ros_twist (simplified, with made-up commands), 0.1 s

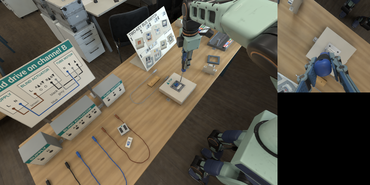R 500 -96 225, -4 -8 -100, -79 61 -2, 31. Base. Camera 284 413 743, 45 -34 -83, -72 -68 -12

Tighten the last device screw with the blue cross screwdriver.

twist: {linear: {x: 0.001, y: 0.000, z: 0.011}, angular: {x: 0.01, y: -0.03, z: 2.18}}
gripper: {position: 0.025}
cmd_vel: {linear: {x: 0.000, y: 0.000}, angular: {z: 0.00}}
